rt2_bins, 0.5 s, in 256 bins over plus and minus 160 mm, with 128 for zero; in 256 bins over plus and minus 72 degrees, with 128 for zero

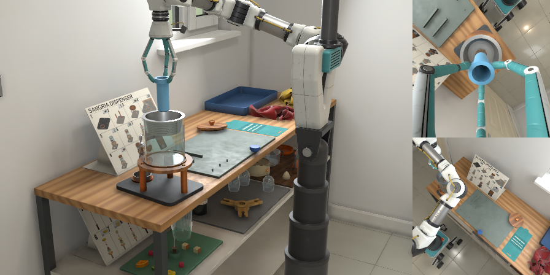R 525 132 433, 0 0 -100, -28 96 0, 49, tips 0 -30 198, 26 16 199, -28 16 199. Base. Camera -501 1692 846, 45 -83 -32, -88 -48 -1

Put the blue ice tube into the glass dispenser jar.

0 128 129 81 128 128 128 205 128 128 128 128 128 128 128 128 128 128 128 128
